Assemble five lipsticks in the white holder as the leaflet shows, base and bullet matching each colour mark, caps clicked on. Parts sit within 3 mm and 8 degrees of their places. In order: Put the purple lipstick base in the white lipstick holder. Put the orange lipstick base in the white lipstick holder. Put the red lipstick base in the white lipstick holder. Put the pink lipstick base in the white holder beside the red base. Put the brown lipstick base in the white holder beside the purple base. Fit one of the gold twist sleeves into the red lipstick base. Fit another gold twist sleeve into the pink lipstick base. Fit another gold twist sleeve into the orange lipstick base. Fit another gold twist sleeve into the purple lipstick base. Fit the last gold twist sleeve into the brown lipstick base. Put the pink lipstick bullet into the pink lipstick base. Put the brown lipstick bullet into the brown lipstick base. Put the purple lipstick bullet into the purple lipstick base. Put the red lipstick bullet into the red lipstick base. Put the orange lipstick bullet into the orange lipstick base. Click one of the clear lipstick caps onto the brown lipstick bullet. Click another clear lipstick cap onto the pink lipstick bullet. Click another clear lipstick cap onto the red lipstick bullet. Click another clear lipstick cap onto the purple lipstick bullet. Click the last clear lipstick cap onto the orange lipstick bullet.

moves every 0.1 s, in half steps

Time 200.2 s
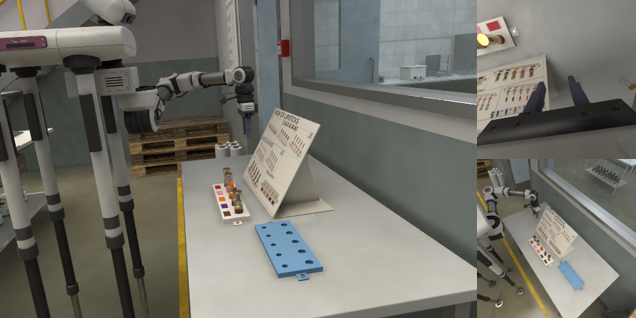C515 R504577613500600500483500599044e425525657

B525535500
B522530500
B518525500
B514520500
B509514500
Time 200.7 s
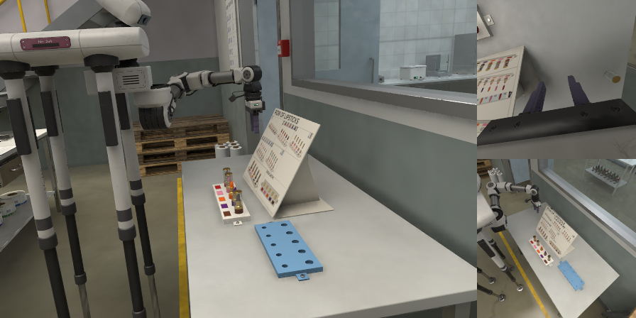C515 R511577627500600500483500599044e433525674

hold
hold
hold
hold
hold
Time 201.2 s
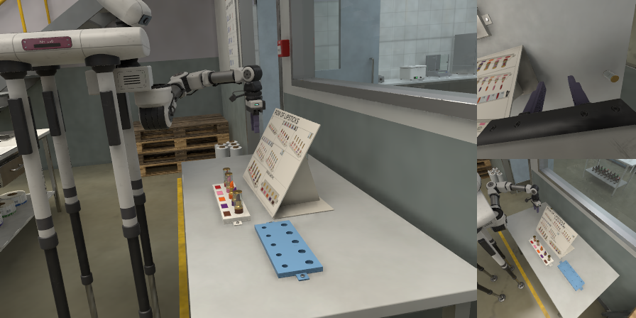C515 R512577629500600500483500599044e433525675

hold
hold
R518506508500500497500
R539512516
R562520527502500496500
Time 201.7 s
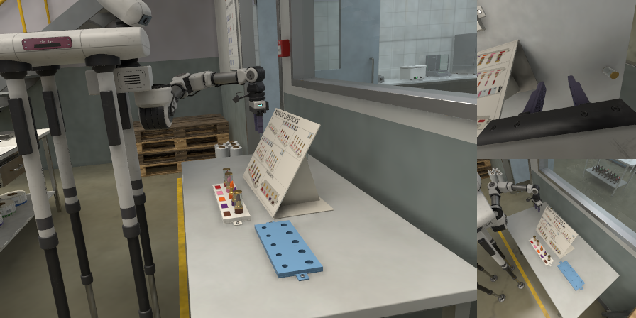C515 R517578631501600500484500599044e435526675

R581526532502500496500
R592528538500500494500
R593530540500500494500
R594530541502500493500
R596530540
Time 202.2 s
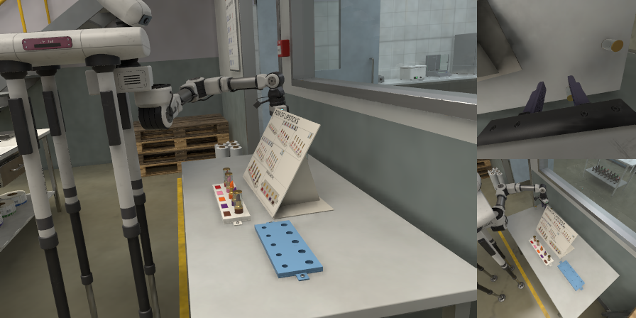C515 R538585640505600500484500599044e450531673

R594532541503500494500
R593534540502500493500
R587534537502500493500
R579534534502500493500
R560534524
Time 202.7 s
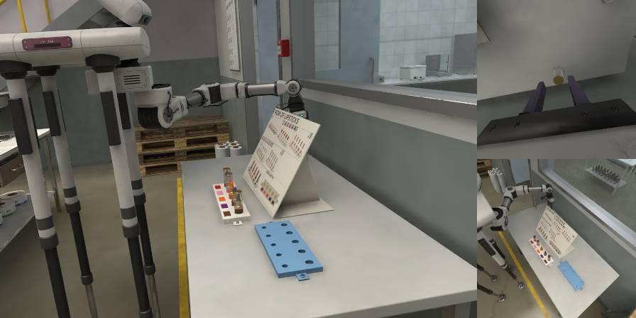C515 R563595650510600501484500599044e466537666

R539532516502500496500
R519528509502500496500
R507520505
R500510500
hold
